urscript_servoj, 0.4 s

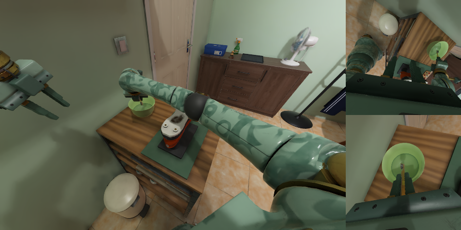R joints 83 4 -65 49 61 -91 -90, 732 -110 172, 56 -16 -81, -36 -93 -6, 9. L joints 98 34 -61 94 137 -130 -23, 528 148 339, 16 -21 -97, 75 -62 26, 36. Torso joints 311. Base. Head -26 43. Camera 151 -37 553, 66 -33 -68, -44 -90 0
servoj([1.4505, 0.0751, -1.1367, 0.8484, 1.0591, -1.5956, -1.5627]) # right
rq_move(234) # right
servoj([1.7030, 0.5964, -1.0651, 1.6440, 2.3867, -2.2741, -0.4057]) # left
rq_move(172) # left
set_torso([0.311])
set_base([0.000, 0.000, 0.0000])
set_head([-0.4584, 0.7440])

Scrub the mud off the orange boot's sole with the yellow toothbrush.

servoj([1.5506, 0.1421, -1.0970, 1.0912, 1.2796, -1.9888, -1.4025]) # right
rq_move(254) # right
servoj([1.7048, 0.5961, -1.0662, 1.6454, 2.3875, -2.2745, -0.4034]) # left
set_base([0.000, 0.000, -0.0001])
